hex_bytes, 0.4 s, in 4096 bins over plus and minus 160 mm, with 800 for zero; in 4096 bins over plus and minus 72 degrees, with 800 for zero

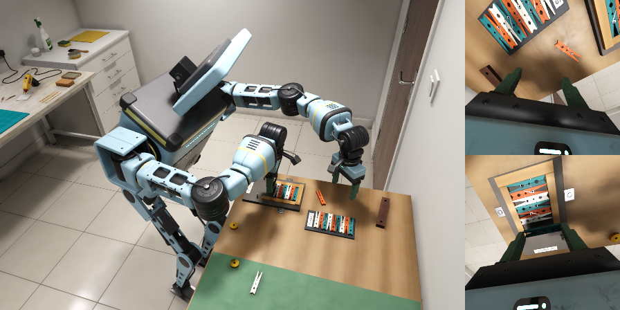R 91 845 908, 0 100 1, -32 0 -95, 72. L 332 838 853, 0 100 0, -42 0 91, 80. Base. Camera 913, -4 62 79, 100 6 0

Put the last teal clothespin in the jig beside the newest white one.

7CF79C8E6800800800656800800800800800800454800800800
